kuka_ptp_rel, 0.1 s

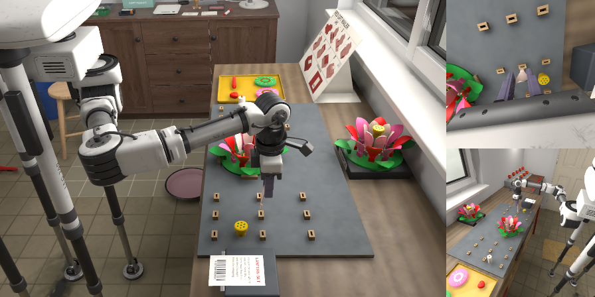R joints 76 95 -82 99 96 -97 22, 701 -231 111, 0 0 -100, 2 -100 0, 25. Torso joints 532. Base. Camera 628 -945 733, -4 82 -57, 100 3 -3

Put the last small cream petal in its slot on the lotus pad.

PTP_REL {A1 -0.28, A2 1.09, A3 2.00, A4 0.30, A5 1.47, A6 -1.61, A7 -5.18}
GRIP(21.9)
